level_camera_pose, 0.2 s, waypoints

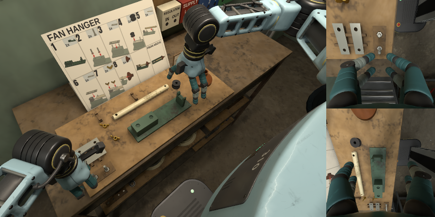R 100 467 396, 0 100 0, 63 0 -78, 112, tips 19 -66 131, 19 66 131, -19 66 131, -19 -66 131. L -196 542 109, 0 100 0, 62 0 -79, 23, tips 19 20 131, 19 -20 131, -19 -20 131, -19 20 131. Base. Camera 625, 4 84 54, 100 -5 0
R525617349500600500563500422112t500500500i500500500m500500500r500500500 L451636277500600500562500421023t500500500i500500500m500500500r500500500 B500500500

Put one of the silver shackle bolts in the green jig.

L451637277500600500562500421024t500501500
